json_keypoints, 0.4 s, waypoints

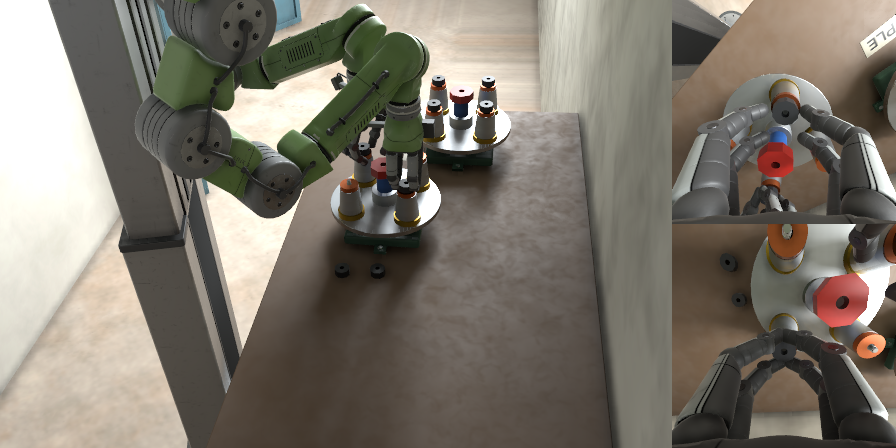R 336 -22 148, 0 0 -100, 29 96 0, 0, tips 19 -5 146, 18 3 145, -18 7 146, -18 -5 146. L 278 103 146, 0 0 -100, 83 56 0, 34, tips 19 25 147, 18 -25 147, -18 -25 147, -18 25 146. Base. Camera 200 -1133 960, 0 78 -63, 99 -7 -8
{"right": {"points": [335.8, -22.2, 268.4, 333.3, -31.7, 148.4, 339.0, -12.5, 148.4], "thumb": [19.0, -4.7, 145.6], "index": [18.4, 2.7, 145.0], "middle": [-18.4, 7.4, 145.7], "ring": [-18.4, -5.2, 146.2]}, "left": {"points": [277.9, 102.6, 265.5, 300.3, 117.7, 145.6, 255.5, 87.8, 145.5], "thumb": [18.5, 24.8, 146.6], "index": [18.4, -25.1, 146.7], "middle": [-18.4, -24.9, 146.5], "ring": [-18.4, 24.8, 146.5]}, "base": [0.0, 0.0, 0.000]}

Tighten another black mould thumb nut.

{"right": {"points": [337.0, -21.6, 269.1, 333.5, -40.4, 149.1, 340.7, -2.7, 149.2], "thumb": [18.8, -18.0, 147.0], "index": [18.4, 18.3, 146.5], "middle": [-18.4, 17.4, 146.9], "ring": [-18.4, -18.1, 146.5]}, "left": {"points": [278.5, 104.0, 265.2, 296.5, 115.3, 145.2, 260.5, 92.9, 145.2], "thumb": [18.5, 19.9, 146.7], "index": [18.4, -18.2, 146.7], "middle": [-18.4, -16.2, 146.5], "ring": [-18.4, 16.2, 146.5]}}
